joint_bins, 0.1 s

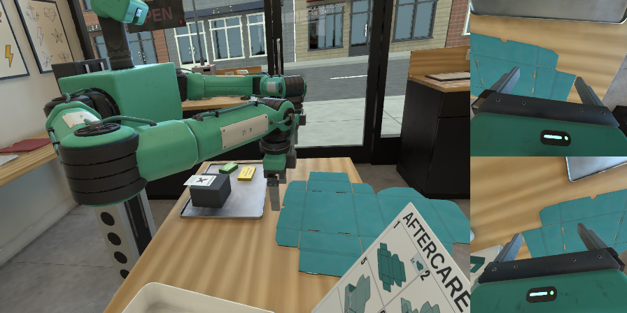R joints 91 39 -94 105 92 -83 64, 568 -145 157, 0 7 -100, -3 100 7, 110. L joints 78 44 -77 108 85 -93 64, 558 184 157, 0 -7 -100, -3 100 -7, 110. Torso joints 623. Base. Camera 699 -760 525, -34 86 -38, 94 32 -11

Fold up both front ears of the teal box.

127 128 128 127 127 129 127 255 127 128 127 127 127 129 128 255 128 128 128 128
